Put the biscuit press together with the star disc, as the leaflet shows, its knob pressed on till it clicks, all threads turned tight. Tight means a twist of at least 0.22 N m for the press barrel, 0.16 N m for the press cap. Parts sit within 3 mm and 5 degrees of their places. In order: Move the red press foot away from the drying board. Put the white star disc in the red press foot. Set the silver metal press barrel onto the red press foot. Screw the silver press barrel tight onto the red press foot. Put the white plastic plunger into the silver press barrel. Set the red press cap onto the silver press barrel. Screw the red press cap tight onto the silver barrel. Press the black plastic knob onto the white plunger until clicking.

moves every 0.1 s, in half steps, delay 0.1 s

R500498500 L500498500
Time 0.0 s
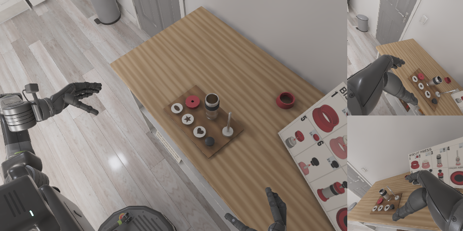C560 R527670278461540583588489547096t515488623i521606624m504606625r487607622l472604602e507719186 L416667362586551504514483402096t515512623i521394624m504394625r487393622l472396602e323681370

Lm500502500
Li498500500m500519499r500511501l500502501
Li496500500m500544485r500542494l502524507
Li495500500m502555462r502564467l506554496
Lm502542456r503552448l507561468
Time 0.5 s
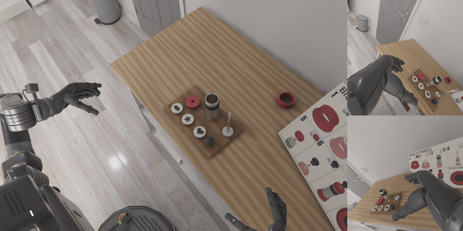C560 R527670278461540583588489547096t515488623i521606624m504606625r487607622l472604602e507719186 L416667362586551504514483402086t515512623i518395624m504427618r487422620l473410608e323681370

Li498500500m502518468r502524456l504538454
Ll502512463
Lm500501494r500500495l500500483
Lm500500496r500499495l501500494
Lr500499496
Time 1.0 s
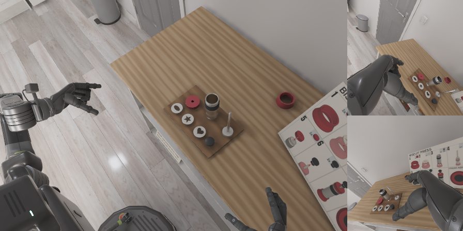C560 R527670278461540583588489547096t515488623i521606624m504606625r487607622l472604602e507719186 L416667362586551504514483402072t515512623i516395624m506456576r490460569l478461560e323681370

Ri501500500r500489501l500498501
Ri502500500m501500500r500458494l502476507 Lr500500499
Rm502500500r502436467l506446496
Rm502500500r503449447l507439468
Ri501500500r502476456l504462454
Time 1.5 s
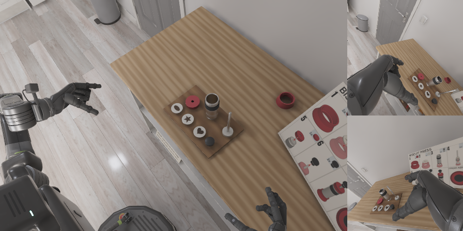C560 R527670278461540583588489547096t515488623i523605624m505606625r488551603l476564606e507719186 L416667362586551504514483402072t515512623i516395624m506456575r490460566l479461559e323681370

Rl502488463
Rl500500483
Rr500501495l501500494
R489498513r500500498
R473496533497504499500r500500498
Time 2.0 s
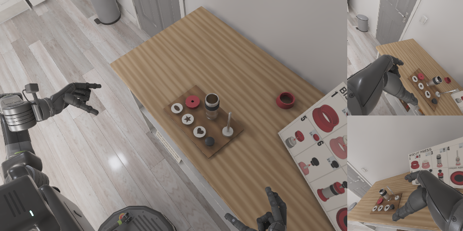C560 R527670278461540583588489546096t515488623i524605624m506606625r490540568l479539560e507719186 L416667362586551504514483402072t515512623i516395624m506456575r490460566l479461559e323681370

R453494556496506500500r500500499 L498500501
R440492574493508499500e531460531
R432492583491508500500e540462560
R429492587491508500500r500500499
R431494586494508501500
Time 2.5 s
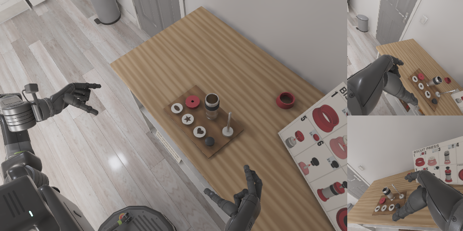C560 R513669294466545582590492542096t515488623i524605624m506606625r490540567l479539559e513712193 L415667362586551504514484402072t515512623i516395624m506456575r490460566l479461559e322681370

R432492588494508501500
R429492587494510501500
R431490586492510502500e512464637
R430492584492508502500e500462637
R431492586491508500500e490460631
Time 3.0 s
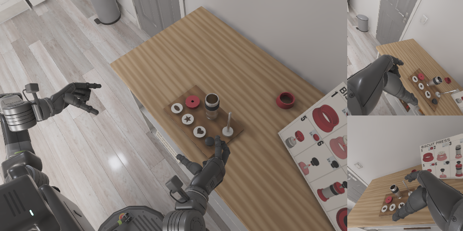C560 R496667317472550582594496535096t515488623i524605624m506606625r490540566l479539559e520703223 L416667362586551504514483402072t515512623i516395624m506456575r490460566l479461559e323681370

R430492584493508499500e480452621
R430490584494508501500e476436602
R432492583492508502500e476422584
R434492580492508502500e472408570
R444492565494506501500e471422555
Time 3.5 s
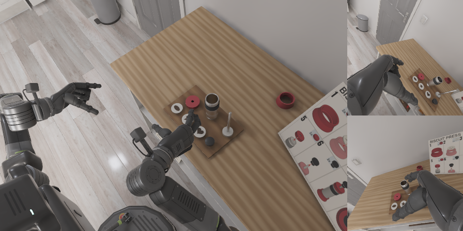C560 R478666339477556580596499528096t515488623i524605624m506606625r490540566l479539559e515688252 L415667362586551504514483402072t515512623i516395624m506456575r490460566l479461559e323681370

R460494547496504502500e472452545
R478496526498502501500
R491498509
hold
hold
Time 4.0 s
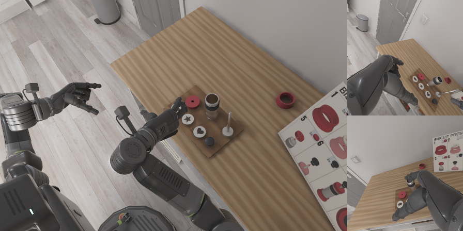C560 R471665349479558579597500526096t515488623i524605624m506606625r490540566l479539559e510677262 L416667362586551503514483402072t515512623i516395624m506456575r490460566l479461559e323681370

hold
hold
hold
R502496495
hold
hold
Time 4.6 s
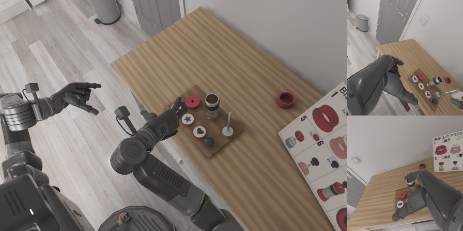C560 R471665349479558579597500526096t515488623i524605624m506606625r490540566l479539559e510677262 L415667362586551503514483402072t515512623i516395624m506456575r490460566l479461559e323681370

hold
B501499499
B504493496
B509483491
R506498494 B514471485
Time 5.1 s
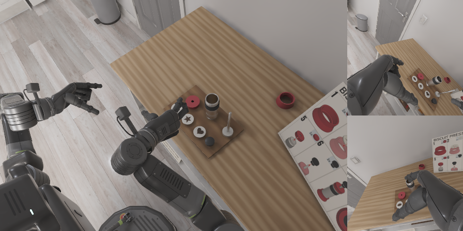C560 R472665348480558579597499525096t515488623i524605624m506606625r490540566l479539559e511677261 L417667362586550503513483402072t515512623i516395624m506456575r490460566l479461559e325681370

B520461479
R511500494 B524452475
B528445472
B529442470
B529441469
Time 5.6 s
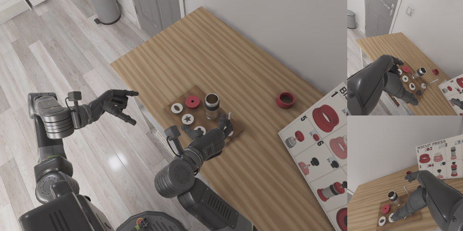C560 R506665331486558581599500517096t515488623i524605624m506606625r490540566l479539559e534677243 L453667350586551495504483401072t515512623i516395624m506456575r490460566l479461559e358681368

B528443469
B527446471
B523454475
B519462480
B514473486
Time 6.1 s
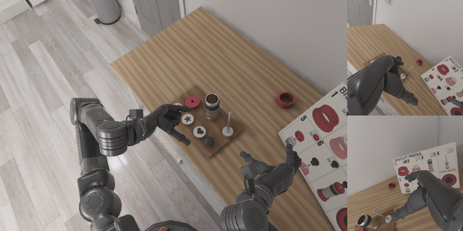C560 R544665308495558582600500507096t515488623i524605624m506606625r490540566l479539559e563677218 L493667332585551487495483402072t515512623i516395624m506456575r490460566l479461559e399681359

B509484491
hold
hold
hold
hold
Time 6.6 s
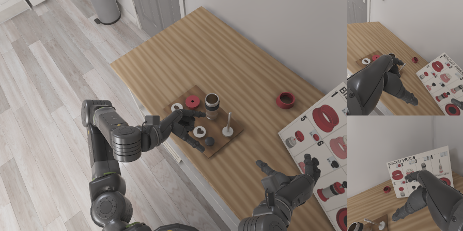C560 R550665303497558582600500505096t515488623i524605624m506606625r490540566l479539559e570677210 L499667329585551485492483402072t515512623i516395624m506456575r490460566l479461559e410681356

hold
hold
hold
hold
L521498513503494501500t500498500i500501500
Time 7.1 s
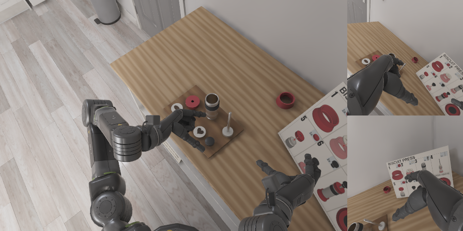C560 R551665303496558582600500504096t515488623i524605624m506606625r490540566l479539559e570677210 L500667329585551485492483402072t515512623i516395624m506456575r490460566l479461559e411681356

L549500530504488503500t500495501i500504501
L577504544505482504500t500495501i500504501
L591510553506476506500t500495501i500506501
L598518553506474506500t500491502i500510502m500500498r500500499l500500499
L600526548507474505500t500497500i499503500m500501500l500500501e598508499
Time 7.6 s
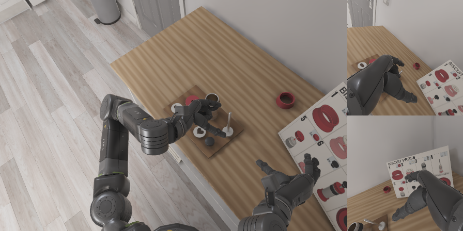C560 R551665303497558582600500504096t515488623i524605624m506606625r490540566l479539559e570677210 L516669339584554498506486401062t515506624i516401625m506456575r490460566l479461559e428683359

L598536542507474505500t500494501i500505501m500500499l500499500e588508495
L596542538507476505500t500502499i500498499m500500501l500500501e586512489
L595550536506476506500i500498500e582518487
L593556536505478504500e577520483
L587562539505478504500e569520480
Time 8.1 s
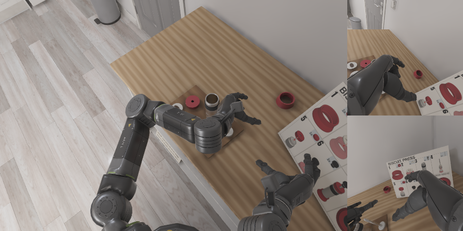C560 R551665303497558582600500504096t515488623i524605624m506606625r490540566l479539559e570677210 L541680352579559517527492404059t515503624i515403626m506456574r490460566l478461560e451685358

L580568542505478504500e561522478
L572570547503478505500e554524477
L565574551503480505500e549526477
L560580556503482505500e545528478
R501498497 L556582560502482504500e544528476
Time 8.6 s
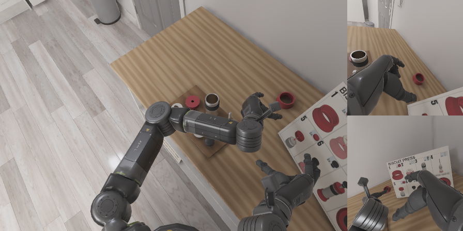C560 R551665303497558582600500504096t515488623i524605624m506606625r490540566l479539559e570677210 L560699365571562533544497410060t515504624i515403626m506456575r490460566l478461560e466691352

L550580562502482504500e543528474
L543576556502484504500e544526471
L532564546502488504500e538522474
L523540533503492501500e528514480
L510522518
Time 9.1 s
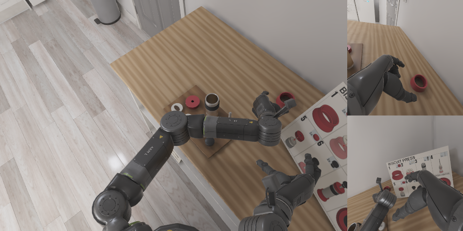C560 R551665303497558582600500504096t515488623i524605624m506606625r490540566l479539559e570677210 L571718379564564542556500417060t515504624i515403626m506456575r490460566l478461560e477697346

L503504505500498500500
hold
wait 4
L498496496
L498494496
hold
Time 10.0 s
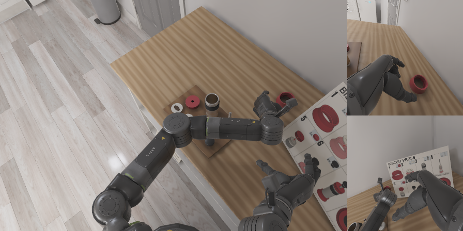C560 R551665303496558582600500504096t515488623i524605624m506606625r490540566l479539559e570677210 L572720381563564543557500418060t515504624i515403626m506456575r490460566l478461560e479698344

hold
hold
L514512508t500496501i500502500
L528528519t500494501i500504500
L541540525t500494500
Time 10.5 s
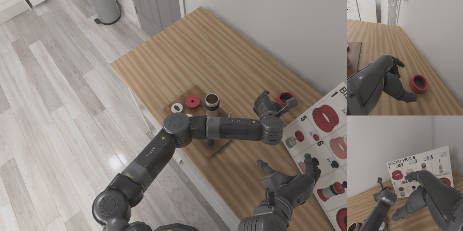C560 R551665303497558582600500504096t515488623i524605624m506606625r490540566l479539559e570677210 L573720381563564543557500418059t515504624i515403626m506456575r490460566l478461560e480698344

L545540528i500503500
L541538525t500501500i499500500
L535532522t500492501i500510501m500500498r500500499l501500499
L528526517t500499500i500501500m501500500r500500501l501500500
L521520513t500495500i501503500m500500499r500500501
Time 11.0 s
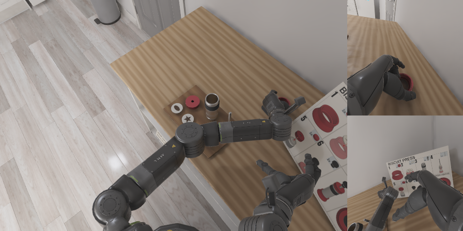C560 R551665303497558582600500504096t515488623i524605624m506606625r490540566l479539559e570677210 L584731389563565544557500418046t515495625i515411626m506456574r490460565l479461559e492700333

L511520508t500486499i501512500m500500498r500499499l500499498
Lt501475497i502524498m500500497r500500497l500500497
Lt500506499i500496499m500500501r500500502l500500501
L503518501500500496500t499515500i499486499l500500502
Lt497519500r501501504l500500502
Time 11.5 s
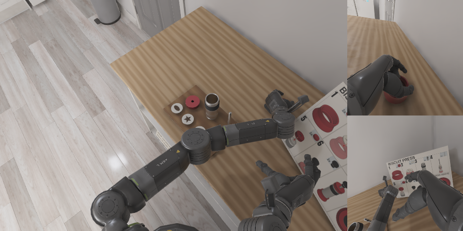C560 R551665303496558582600500504096t515488623i524605624m506606625r490540566l479539559e570677210 L586731390562565544557501418033t517486624i516421626m506456573r490460562l479461558e495700330

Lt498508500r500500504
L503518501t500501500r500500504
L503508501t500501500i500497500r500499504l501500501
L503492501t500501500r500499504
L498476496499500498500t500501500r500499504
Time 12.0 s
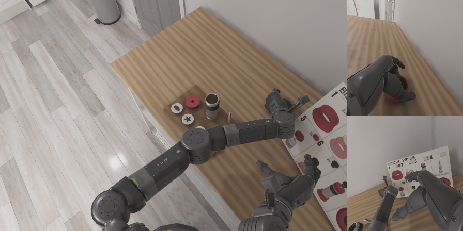C560 R551665302497558582600500504096t515488623i524605624m506606625r490540566l479539559e570677210 L586731390562565543557501418052t515500624i515408625m506456574r490461566l479461560e495699330

L486464487496502502500r500499503e478484526
L471464473494506506500r500500499e465486540
L460478460492508511500
L462494459493508513500
L471506468492508511500r500500499
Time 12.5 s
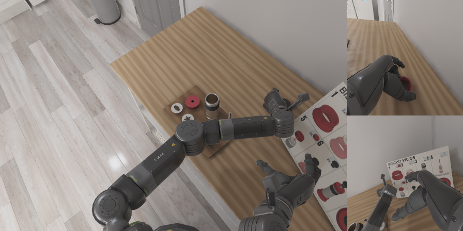C560 R551665303497558582600500504096t515488623i524605624m506606625r490540566l479539559e570677210 L582726386561569539554500416053t515500624i515407625m506456574r490460568l479461560e488697337

L482510480495504507500r500500499
L490506490497502504500
L497500495
hold
hold
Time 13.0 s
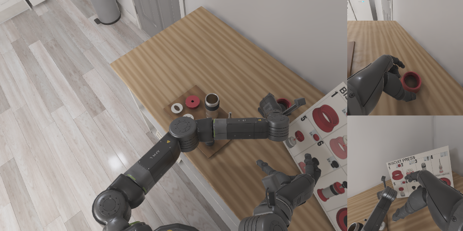C560 R551665303496558582600500504096t515488623i524605624m506606625r490540566l479539559e570677210 L577727381558574534551500414053t515500624i515407625m506456574r490460566l479461560e484699340

L508510502i500502500
L516522507t500492501i500509501m500500499r500500499l500500499
L519528510t500498500i500503500m500500501
L516524512501500502500t500495500i500505500m500501500
L510514506t501487500i501513500m500500498r500499498l500500498
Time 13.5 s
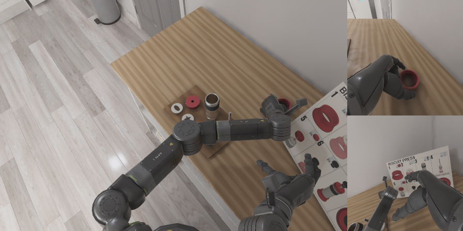C560 R551665303497558582600500504096t515488623i524605624m506606625r490540566l479539559e570677210 L581732383558574534551500414047t515496625i515412626m506456574r490460566l479461559e487700338

Lt500501500i500497500m500501500r500500501l500500501
Lm500500501r500500501l500500501
Li499491499
Li500497499
L497498499t500498500i500504500
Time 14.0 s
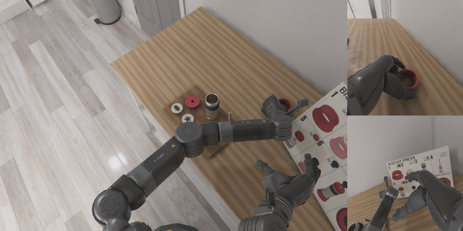C560 R551665303497558582600500504096t515488623i524605624m506606625r490540566l479539559e570677210 L582733384557574534551500414048t515497625i515409625m506457574r490460566l478461560e489700336

L497500499499502498500i500506500
Li500506500
L497498499500502500500t500498499i500505500
L499496498500504500500t500498499i500506500
Lt500497500i500505500
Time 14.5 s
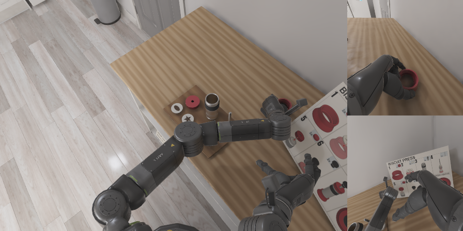C560 R551665303496558582600500504096t515488623i524605624m506606625r490540566l479539559e570677210 L582734384558574533550500413042t515494624i515417625m506457575r490460566l478461560e488700336

Lt500495500i500505500
L496498497500502500500t500494500m500500499
L496498497500504500500t501486499i501511499m500500497r500500497l500500498
L497498499t501480498i502519497l501500497
L497498499502502499500t501479498i502521497m500500497r500500497
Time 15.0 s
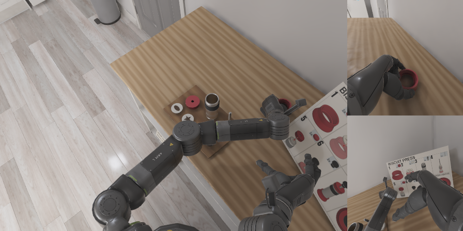C560 R551665303496558582600500504096t515488623i524605624m506606625r490540566l479539559e570677210 L581734384559574531547500412038t515491624i515419625m506457573r490460565l478461559e487701338

L499496498502502499500t501478498i502522497m500500497r500500497l501499497
L499494498500502500500m500500497r500500497
L499490498m500500497r500500497l500500498
L495478496m500500497r500500497l500500498
L489462492
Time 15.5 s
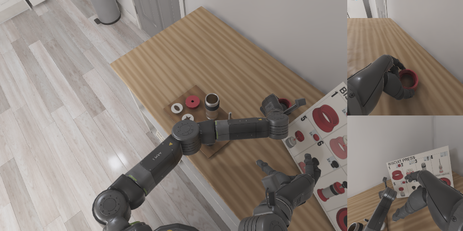C560 R551665303496558582600500504096t515488623i524605624m506606625r490540566l479539559e570677210 L581733384559574531546500411037t515491624i515420625m506457568r490460560l479460555e486701338

L473446485500502500500m500500497r500499497l500499498e475478525
L452434474500504500500e451478540
L436432458500510500500m500500497l500499498e437482548
L431440442500518500500e429488546
L438456425500524500500m500499498r499499499l500499499e436494537
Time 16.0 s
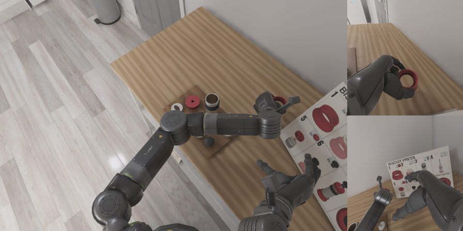C560 R551665303496558582600500504096t515488623i524605624m506606625r490540566l479539559e570677210 L571719377561574528542500409038t515491624i515420625m506456564r490459557l478459552e477696346

L453478410500524500500e452502524
L467500399500524500500e473510513
L477512396499522503500m500499500r500498499
L479520395499522503500
L474524395500524500500
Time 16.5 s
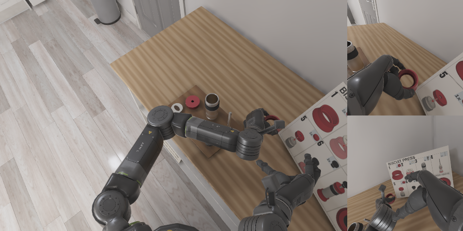C560 R551665303496558582600500504096t515488623i524605624m506606625r490540566l479539559e570677210 L561717354565574515523500403038t515491624i515420625m506455563r490458556l478458551e466697352

L469534398500524500500e488522500
L465540407498522501500e487522501
L465546419498520501500e487524501
L468548438500518500500
L479544457500512500500
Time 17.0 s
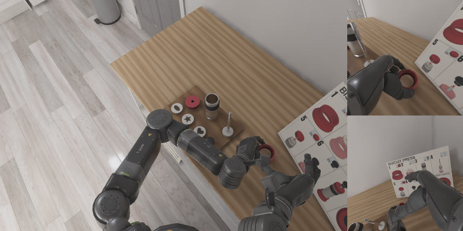C560 R551665303496558582600500504096t515488623i524605624m506606625r490540566l479539559e570677210 L553728329567574502502500400038t515491624i515420625m506455563r490457556l478458551e462705352

L487538477500506500500
L496526489
hold
hold
L499498498
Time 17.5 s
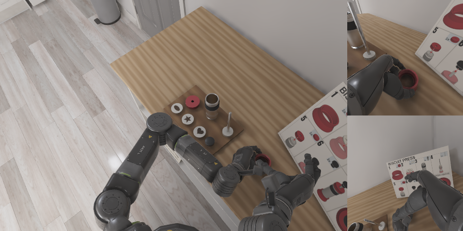C560 R551665303496558582600500504096t515488623i524605624m506606625r490540566l479539559e570677210 L552734326567574500500500400038t515491624i515420625m506455563r490457556l478458551e461708351

hold
Rt500503501i500494501m500497500 Lt501483499i501516498
Rt500505501i500492501m500495500 Lt500494500i500506500
Rm500495500 L499498498500498500500t500501500i500499500
Rt500504501m500495500 Lt500501500i500499500
Rm500499500 L499498498500498500500t500502500i500498500
Rt500509502i500496501m500497501r500501499l500500499 L499498498500498500500t500502500i500498500
Rt500502500i500499500m500498500l500500501 L499494498t500505500i500493500m500501502r500501501l500501501
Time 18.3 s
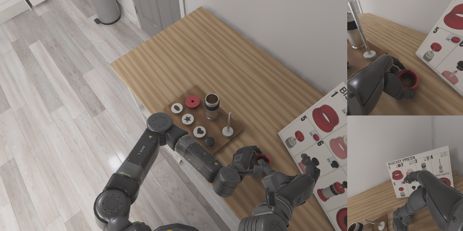C560 R551665303496558582600500504090t515494625i524597625m506600625r490540566l479539559e570677210 L551734326567574500501500400042t515493624i515418626m506455563r490457556l478458551e461708351

Rt500504501i500498500m500497500l500501500 L491472500500504500500t500506500i500491500m500501505r500501502l500500503
Rt500510501i500495501m500494500r500500498l500501498 L477450508500516500500t500503500i500493500m500500506r500502506l501502505
Rt500499499i500502500m500499500r500500501l501500500 L442450523500530500500m500500506r500501504l500501503e399458540
R496500500500498500500t500501500i500500501m500498500r500499500 L410464536501542497500m500500506r500503504l501502504e336452542
R491512516500492500500t500493498i500504499m500503499r500500501l500500501 L392478544501548497500m500501505r500502503
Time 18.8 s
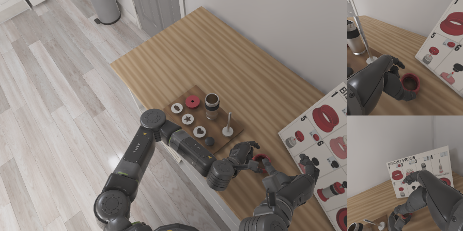C560 R551665303496558582600500504075t515503626i524593626m506595626r490541565l479540558e570677210 L546727328567574494491500400051t515499625i515409626m506455569r490459561l478460555e452704355

R490532535497482499500m500502500 L388488546499546498500r500501503l501501503
R498558551497466499500i500502499 L390492549499538498500r500500502
R509576554497452499500 L394492552499530498500r500500502l500500502
R517590552497444499500 L397490554499518498500r500500502
R523592549497442499500 L400490560499504498500r500499501
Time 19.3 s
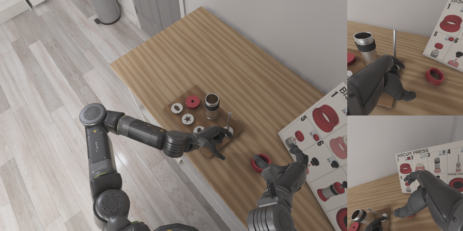C560 R549676313479560577596500527085t515497624i524597625m506597626r490540566l478539559e571686209 L518724339562573471457500410051t515498625i515408626m506456574r490461564l479461559e403689353

R528596542496442497500 L401492566499488498500r500499501
R534598534496442497500 L403494572499476498500e409456429
R545598516499446498500 L406492574499464498500
R556592501499450498500e491552496 L412492576499454498500
R560586485501456497500 L418496575499448498500
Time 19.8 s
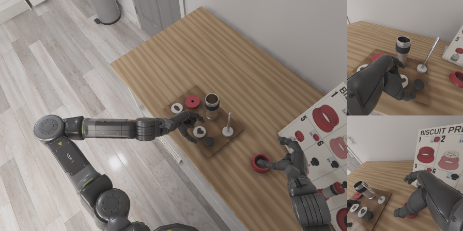C560 R557704322443563553568501573086t515497624i524597625m506597626r490540566l478539559e570703204 L491722359567571481472500404051t515498625i515408626m506456574r490460566l478461560e374675333

R557576475501462497500 L428500572499446498500
R550560475501472497500 L450512555499458498500
R535538481499480498500 L477520533502474499500
R517518489 L494516515502488499500
R503506494500496500500 L500504504
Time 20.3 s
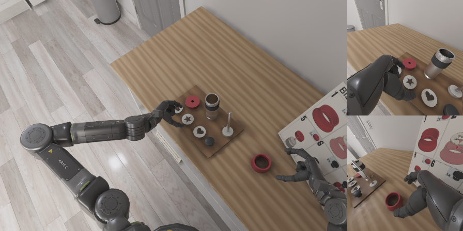C560 R568719317432564535546500589086t515497624i524597625m506597626r490540566l478539559e568710206 L478725374571570505507500400051t515498625i515408626m506456574r490460566l478461560e371676330

L501498497501498502500
L500496496
hold
hold
L509512500t500496500i500504500
